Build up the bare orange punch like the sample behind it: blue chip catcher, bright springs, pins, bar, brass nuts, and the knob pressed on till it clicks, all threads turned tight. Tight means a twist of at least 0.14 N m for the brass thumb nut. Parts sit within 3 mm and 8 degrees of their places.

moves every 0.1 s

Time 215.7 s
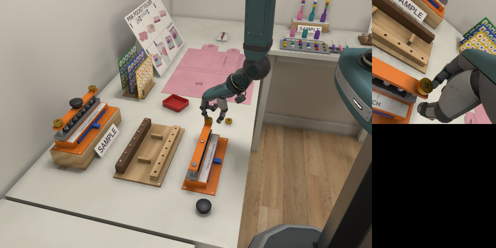C537 R519647452500600500413500549017t515525624i514570626m506543574e547507440

R500500499500500500500i500495499
hold
Ri501495499
R497500498500499500500t500504500i501498500
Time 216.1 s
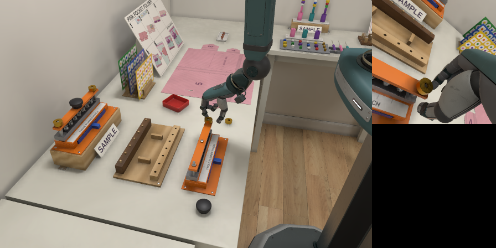C537 R519647452500600500413500549016t515525624i515569625m506543574e547507441

R490500495500498500500i501499500
R488500495500497500500t500504500
R493500497t500504500i500499500
Rt500504500
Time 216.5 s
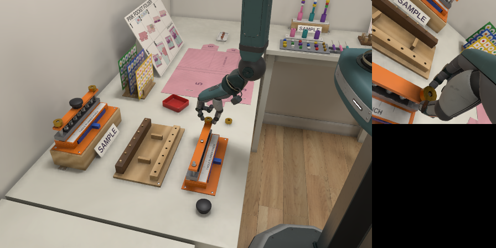C537 R516647451500600500411500546012t515529625i515569625m506543574e546507439

R499500499t500503499i500496499
Rt501508498i501491498m500500498
Rt502513496i502486496m500500497
Rt503515495i502487496m500500497
Rt503516495i502487496m500500497
Rm500500497
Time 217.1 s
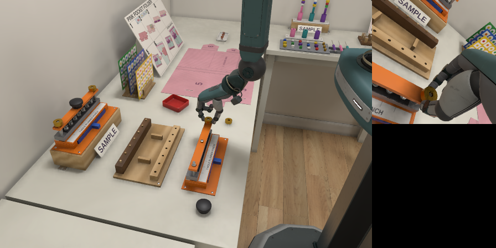C537 R515648450500600500411500546009t514530624i516565625m507543570e546507439

Rt501508498i501492498m500500502
Rt500496500i500504500m500500504
Rt498495500i502505500m500501505
Rt493498500i507503500m500501504
Rt488503500i512498500m500501503
